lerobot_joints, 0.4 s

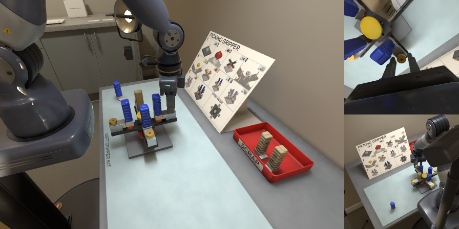R joints 2 37 107 1 36 22, 432 -9 130, 1 1 -100, 41 91 1, 34. Torso joints 538. Base. Camera 293 -478 466, 23 76 -61, 95 -31 -3
{"j1.pos": 1.6, "j2.pos": 37.0, "j3.pos": 106.6, "j4.pos": 0.6, "j5.pos": 36.0, "j6.pos": 22.1, "grip.pos": 31, "t1.pos": 537.6, "forward.pos": 0.0, "left.pos": 0.0, "turn_left.pos": 0.0}

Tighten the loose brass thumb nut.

{"j1.pos": 1.5, "j2.pos": 37.1, "j3.pos": 106.3, "j4.pos": 0.1, "j5.pos": 36.5, "j6.pos": -28.5, "grip.pos": 31, "t1.pos": 537.6, "forward.pos": 0.0, "left.pos": 0.0, "turn_left.pos": 0.0}
